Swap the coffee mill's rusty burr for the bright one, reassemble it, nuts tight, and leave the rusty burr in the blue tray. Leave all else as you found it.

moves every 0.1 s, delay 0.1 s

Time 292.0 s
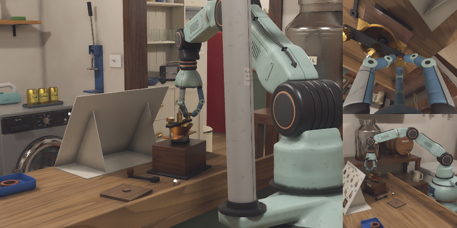C510 R510567647500600500560500580019t500482646i515510646m485508646e541486568

R498499501501557500500
R498500501501556501500
R499500501501556501500i487491493m515492492
R499499501500556500500
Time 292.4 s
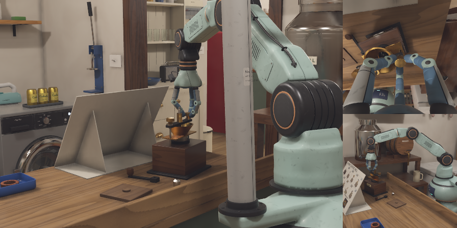C510 R510567647500600500600500507019t500483646i516510646m485508646e541486568

R499500501500556500500
R499500501501556501500
R499499501501553501500
R499500501500533500500
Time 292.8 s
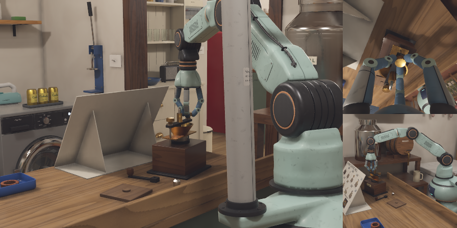C510 R510567647499600500572500430019t500483646i516509647m486509646e541486568

R500500501500512500500
hold
hold
R500500500500498500500t500508496i489493494m510493494
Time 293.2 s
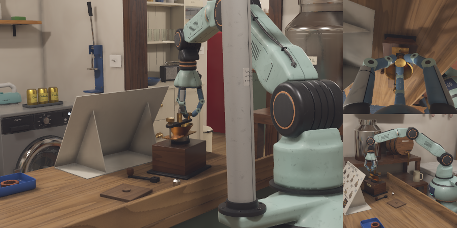C510 R510567647500600500556500417019t500483646i516509647m486509646e541486568

R500500500500493500500t500503499i496498498m504498498
R500499501500474500500t500499500i501501500m499501500
R500499501500455500500t500497500i503501500m498502500
R500500500500446499500t500495500i504501500m497502500
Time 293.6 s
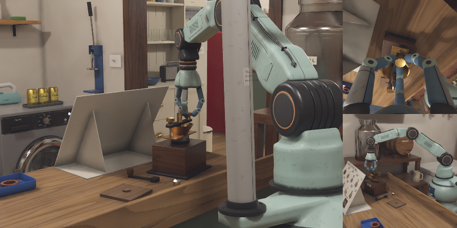C510 R510567647499600500577500436023t500482646i517511647m483509647e541486568

R500500500500444499500t500496500
R500500500500444500500t500498500
R500500500500444500500t500499500m498501500
R500500500500444500500m498501500
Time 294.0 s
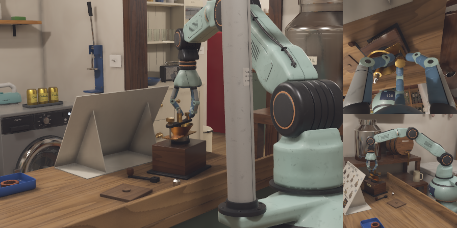C510 R510567647500600500599500515029t500478646i520512647m481511647e541486568

R500500500500444500500t500499500
R500500500500444499500
R500500500500444499500
R500500500499444499500
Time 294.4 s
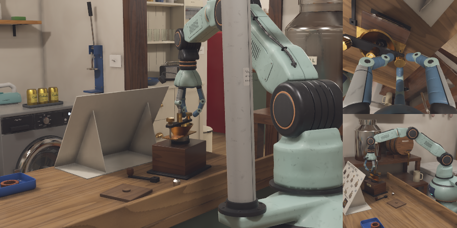C510 R510567647500600501555500584031t500477646i521512647m479512647e541486568

R500500500499444500500
R500500500500444500500
R500500500500444500500
R500500500500443499500
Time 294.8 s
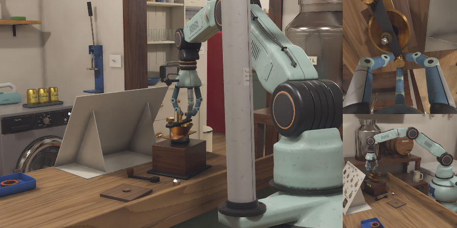C510 R510567647499600500474500597031t500477646i521512647m479512647e541486568

R500500500500443499500
R500500500500444499500
R500500500500444500500
R500500500499444500500
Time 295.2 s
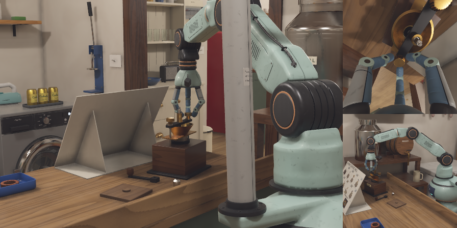C510 R510567647500600500410500544031t500477646i521512647m479512647e541486568

R500499500500444499500
R500500500500443499500
R500500500500444499500
R500500500500444500500
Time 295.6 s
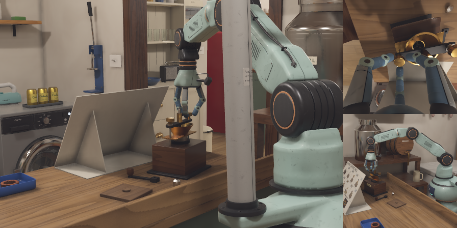C510 R510567647500600500408500461031t500477646i521512647m479512647e541486568

R500500500500444500500
R500500500500444499500
R500500500500447499500
R499500500500468500500
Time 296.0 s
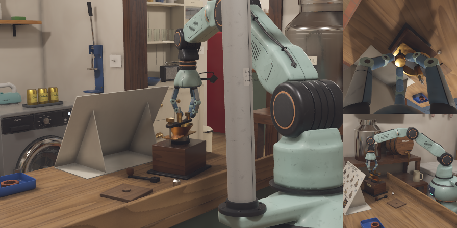C510 R510567647500600500468500405031t500477646i521512647m479512647e541486568

R500500500500489500500
R500500500500498500500
hold
Rt500504501i495497500m505497500
hold
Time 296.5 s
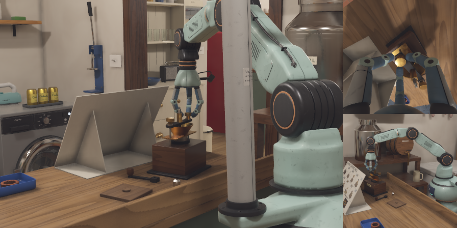C510 R509567647500600500486500401031t500477646i521512647m479512647e541486568

Rt500505500i495497500m505497500
Rt500504499i498499499
R500500500t500504498i494497497m504498498
Rt500507497i490494495m508495495
R500500500500504500500t500508496i488493494m510494494
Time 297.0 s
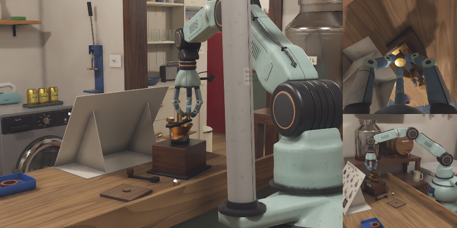C510 R510567647500600500486500401022t500481647i517510647m485509647e541486568

R500500500500524500500m509495495
R500499500500545500500i489494495
R500499500500555501500i488494494
R500499500500557501500t500509496i487493493m510494494
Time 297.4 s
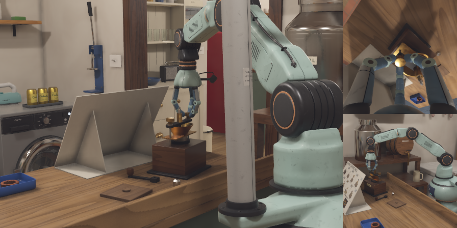C510 R510567647500600500453500412020t500482646i517509646m486508646e541486568

R500499499500557500500t500510495i485492492m512493493
R499499499500557500500t500511495
R499499499500557500500
R499499499500557501500
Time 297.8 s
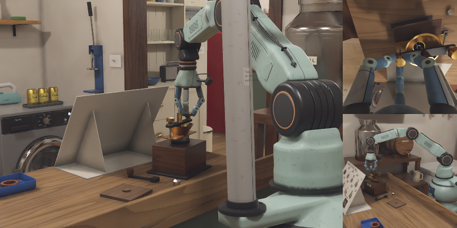C510 R510567647500600500402500478019t500482646i516509646m486508646e541486568

R499499499500557501500
R499499499500557500500
R499499499500557500500
R499499499501557501500
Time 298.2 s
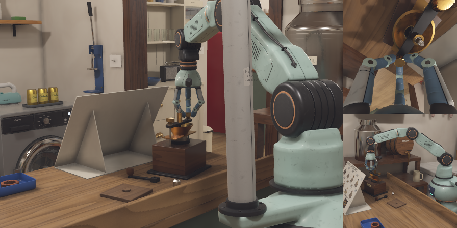C510 R510567647500600500420500560019t500482646i516509646m485508646e541486568

R498499499501557501500
R498499500500557501500
R498499500500557501500
R498499500500555501500
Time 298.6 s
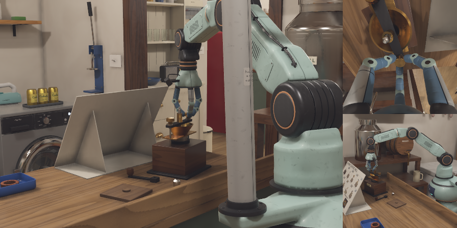C510 R510567647500600500493500600019t500482646i515509646m485508646e541486568

R498499500500547500500
R498499500501538500500
R498499500501534500500
R498499500500531501500
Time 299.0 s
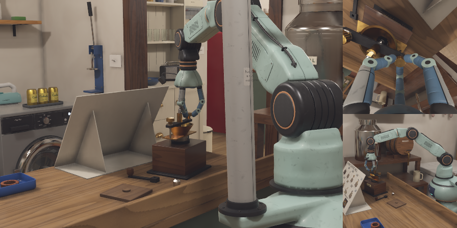C510 R510567647500600500560500580019t500482646i515509646m485509646e541486568

R498499501500520501500m513491493
hold
hold
hold
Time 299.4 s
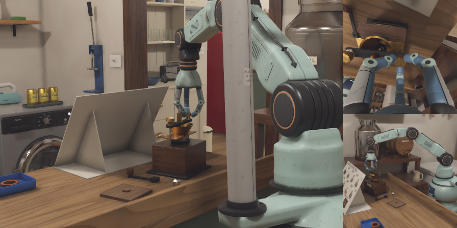C510 R510567647500600500581501558019t500483646i516509646m485509646e541486568

Rt500505498i493496497m507495497
Rt500501500i500500501m501500500
Rt500498500i502501500m498501500
Rt500496500i503502500m497502500
Rt500490500i508504499m492504499
R500500500m492504499
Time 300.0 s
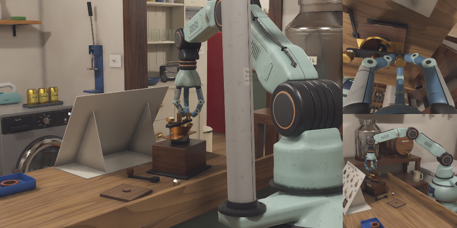C510 R510567647499600500581501559025t500481646i518510647m482511647e541486568

Rt500494500
Rm497501500
hold
hold
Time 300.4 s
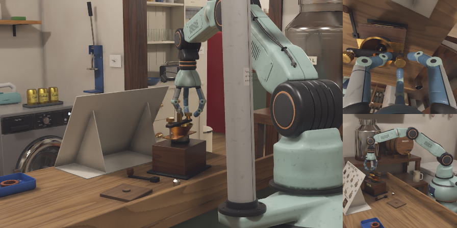C510 R510567647499600500581501559041t500472646i525514646m475515646e541486568

R500491500m500500501
R500482500500501500500
R501473502500507500500
R502469505500514500500
